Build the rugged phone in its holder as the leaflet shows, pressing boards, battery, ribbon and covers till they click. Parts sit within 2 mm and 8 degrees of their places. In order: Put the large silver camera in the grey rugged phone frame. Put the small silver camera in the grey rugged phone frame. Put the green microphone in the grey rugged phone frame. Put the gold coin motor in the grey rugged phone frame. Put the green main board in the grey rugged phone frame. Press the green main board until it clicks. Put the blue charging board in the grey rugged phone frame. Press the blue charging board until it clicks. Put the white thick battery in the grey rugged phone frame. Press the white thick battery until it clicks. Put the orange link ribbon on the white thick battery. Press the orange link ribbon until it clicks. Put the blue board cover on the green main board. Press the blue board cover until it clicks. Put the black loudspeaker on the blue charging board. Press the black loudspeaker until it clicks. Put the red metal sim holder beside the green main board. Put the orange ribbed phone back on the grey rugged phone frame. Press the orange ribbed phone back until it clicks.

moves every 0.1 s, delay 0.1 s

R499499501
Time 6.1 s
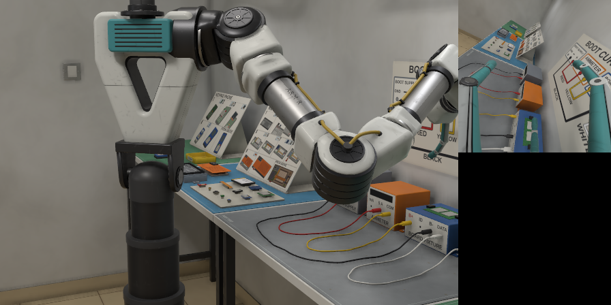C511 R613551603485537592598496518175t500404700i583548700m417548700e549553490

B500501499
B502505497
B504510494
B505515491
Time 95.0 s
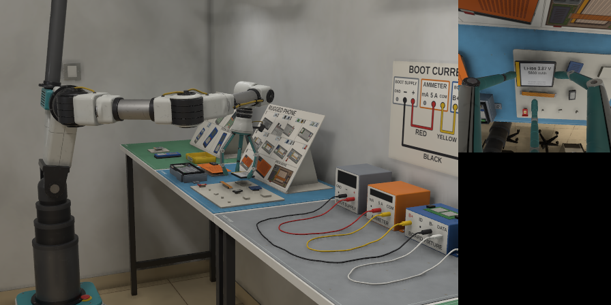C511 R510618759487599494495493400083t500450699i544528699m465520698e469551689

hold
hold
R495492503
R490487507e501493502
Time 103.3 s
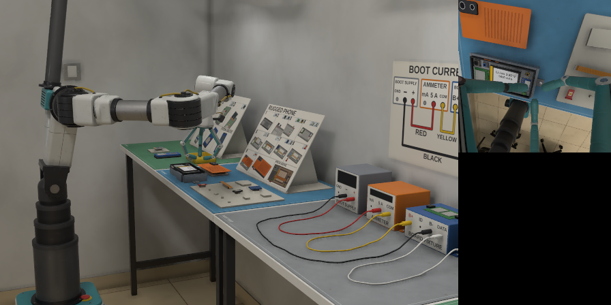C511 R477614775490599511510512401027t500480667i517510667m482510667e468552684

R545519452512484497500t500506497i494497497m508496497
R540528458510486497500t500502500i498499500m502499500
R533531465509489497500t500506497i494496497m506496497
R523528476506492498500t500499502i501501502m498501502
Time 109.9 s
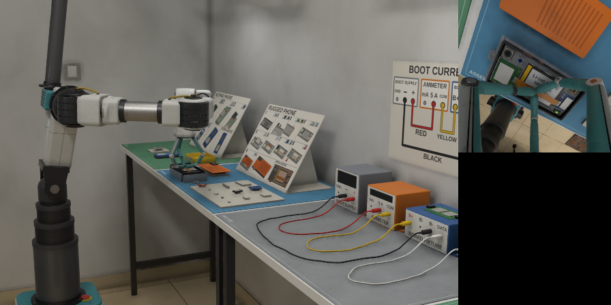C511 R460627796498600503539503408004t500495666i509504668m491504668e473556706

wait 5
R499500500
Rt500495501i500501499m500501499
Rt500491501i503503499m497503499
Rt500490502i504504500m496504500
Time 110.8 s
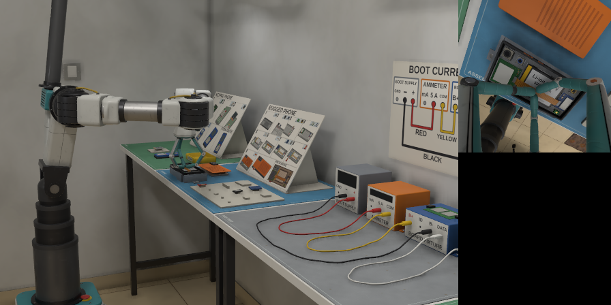C511 R460627796499600502539502408005t500494666i509504668m491504668e473556707

Rt500490502i504504500m495504500
Rt500492503
Ri501500500m499500500
Rt500495503
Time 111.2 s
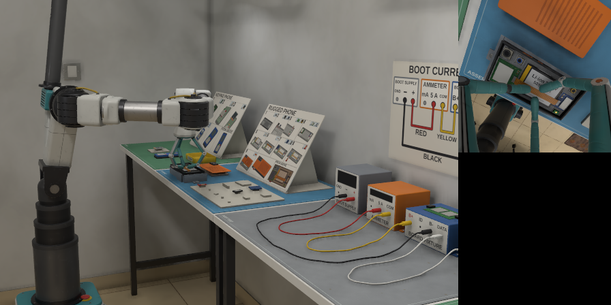C511 R460627796499600502539503408019t500485666i514508668m486508668e473556707

R499498501i500499500
R498495501
R498490501
R498484501t500499501
R499479501t500503499
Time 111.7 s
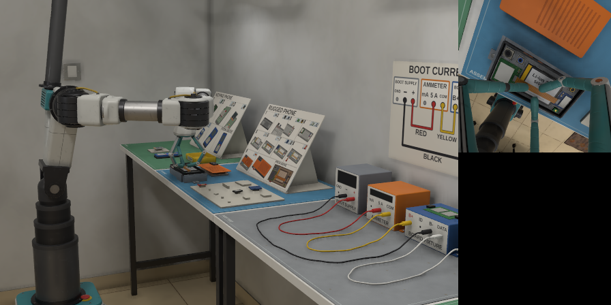C511 R460625796499600502539503408021t500481669i514508668m486508668e473556707

R499478501t500504499
R499481501e500489499
R499484501t500501499
R498489500
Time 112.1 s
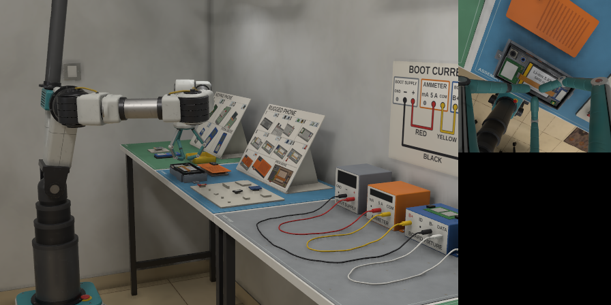C511 R460618796499600502539503408019t500484668i514508668m486508668e473552707

hold
hold
hold
R497499499498507501500t500497500i502502500m498501500
R494500497497515503500t500492500i507505500m493504500
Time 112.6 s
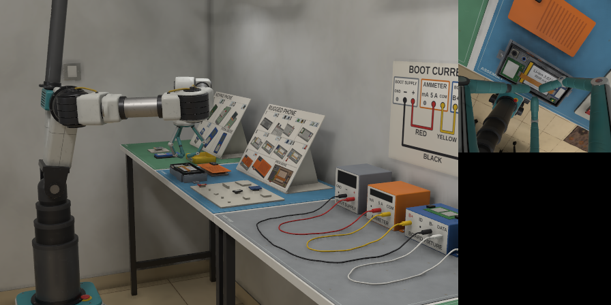C511 R460616796499600502539503408019t500484667i514508668m486508668e473550707

R491501494494527505500t500487500i512507500m488507500
R488502492493534507500t500484513i515508513m485508513
R489502493493533507500t500483528i515508528m485509528
R491504494494526505500t500488527i510506526m490506526
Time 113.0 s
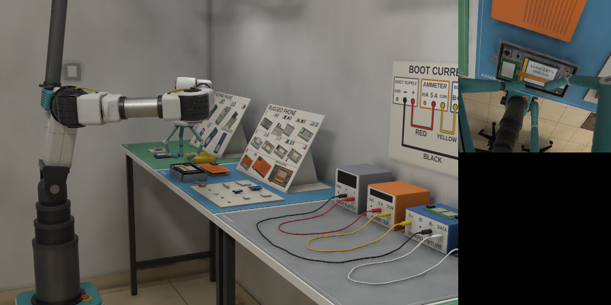C511 R457616794493600497512498401046t500470671i525515671m475515671e473551708

R494506496496515503500t500490515i508505515m492505515
R496508499t500484506i513508506m487508506
R498508500
R499509500t500486502i512507503
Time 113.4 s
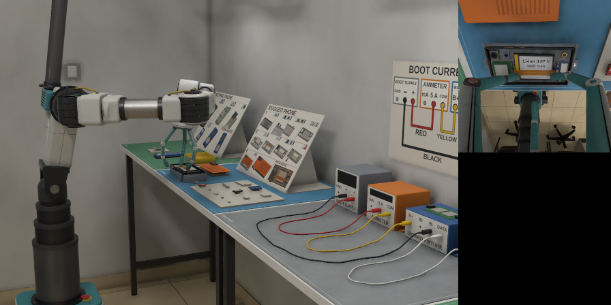C511 R454618792487599495488493401078t500455698i539522697m459524698e473552708

R500511500t500488501i513508502
R500510500t500497500i513507503m499500500
Rt500499500i515508503
Rt500499500i517508503
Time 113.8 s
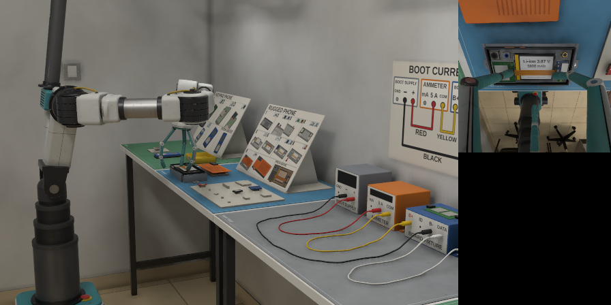C511 R454619792489599494488493401095t500443700i541525697m451528699e473552709

R500507499i519509503
R500503499t500499500i520509503
R500495499i522510503
R501489498t500501500i523510502
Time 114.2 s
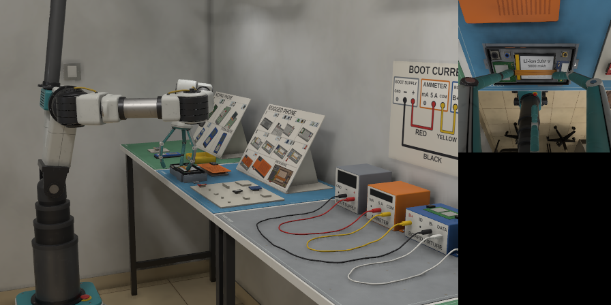C511 R454618792489599494488492401096t500442700i542525699m451528699e473552709

R500489499i512505499
R498491500i492496499
Ri487494499
Ri489495499
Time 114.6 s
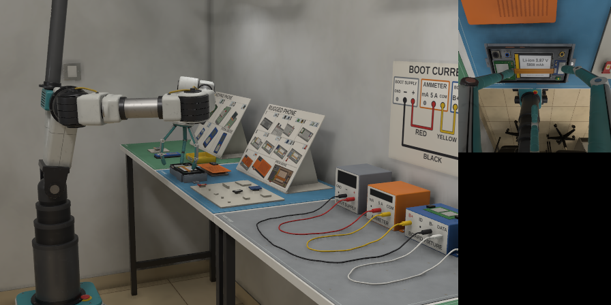C511 R455615792487599494488493401109t500443700i561534700m451528699e473551708

hold
R499498500t500502500i499500500m503499500
R503496498500502500500t500508500i495497500m508496500
R508493494500504499500t500512500i491495500m511494500
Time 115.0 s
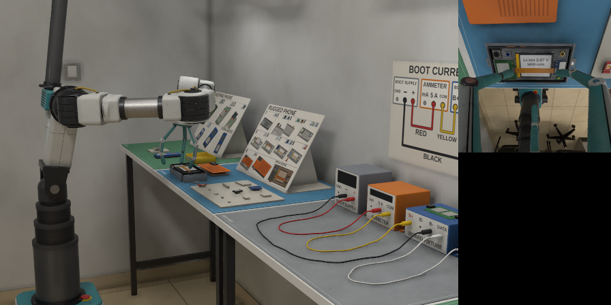C511 R454615792487599494488493401101t500443700i550529699m451528699e473551708

R517493487499508498500t500512500i490494500m510494497
R525494481499512498500t500512487i489494496m510494485e497494476
R536497473499518497500t500512475i490494485m510494474
R546498467499522496500t500512471i490494477m510494473
